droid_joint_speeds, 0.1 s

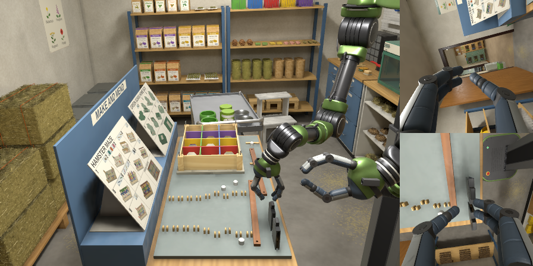R joints -47 22 85 -26 -82 -133, 485 153 1021, -8 0 -100, -100 3 8, 25, tips 0 -21 145, 12 20 147, -12 21 147. L joints 60 8 131 40 -99 -57, 478 512 1321, 99 -16 0, 5 33 -94, 12, tips 0 15 145, 12 -14 147, -12 -14 147. Torso joints 781. Base. Camera 700 1134 1710, 2 -91 -40, -100 0 -4

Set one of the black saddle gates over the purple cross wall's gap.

[0.00, -0.02, 0.03, 0.00, -0.01, 0.00, 0.81, 0.000, 0.000, 0.000, 0.000, 0.000, 0.000, 0.000, 0.000, 0.000, 0.00, -0.01, 0.02, 0.00, -0.01, 0.00, 0.90, 0.000, 0.000, 0.000, 0.000, 0.000, 0.000, 0.000, 0.000, 0.000, 0.000, -0.034, 0.155, 0.00]
